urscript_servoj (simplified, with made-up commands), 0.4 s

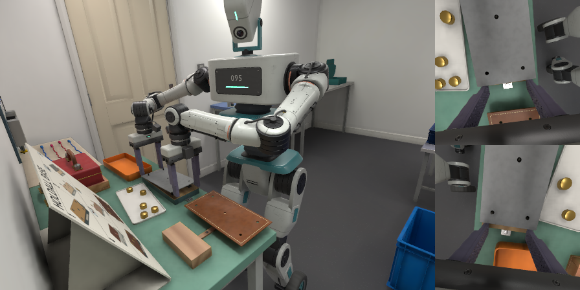R joints 40 65 -47 122 -109 96 -34, 368 -304 856, 0 0 -100, 99 -14 0, 76. L joints 69 4 -78 90 -111 99 -17, 405 -45 867, 0 0 -100, -99 15 0, 76. Torso joints 368. Base. Camera 874 517 1281, -71 -62 -34, -63 77 -7
right: servoj([0.6947, 1.1264, -0.8245, 2.1252, -1.9033, 1.6808, -0.5862])
right: rq_move(103)
left: servoj([1.2052, 0.0748, -1.3662, 1.5627, -1.9442, 1.7352, -0.2989])
left: rq_move(103)
set_torso([0.368])
set_base([0.000, 0.000, 0.0000])

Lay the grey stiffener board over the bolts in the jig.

right: servoj([0.6929, 1.1264, -0.8242, 2.1306, -1.9008, 1.6749, -0.5882])
left: servoj([1.1984, 0.0752, -1.3716, 1.5579, -1.9505, 1.7205, -0.3041])
